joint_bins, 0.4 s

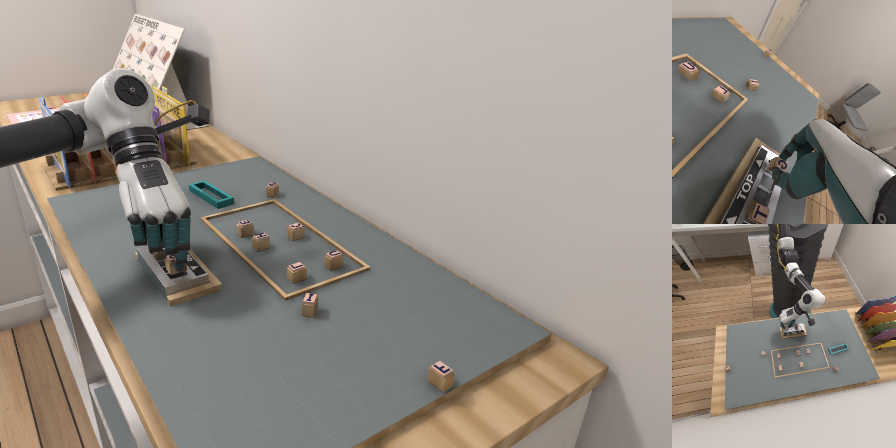R joints 32 20 57 -19 -103 107, 443 -509 63, -1 0 -100, -53 -85 1, 3, tips 15 34 124, 16 59 125, 7 45 63, -10 42 56, -22 42 51. Torso joints 448. Base. Camera -58 -962 440, 82 35 -45, 40 -92 2

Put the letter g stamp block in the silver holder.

129 127 120 127 134 131 0 128 128 128 128 128 128 128 128 128 128 128 128 128 128 128 128 128 128 128
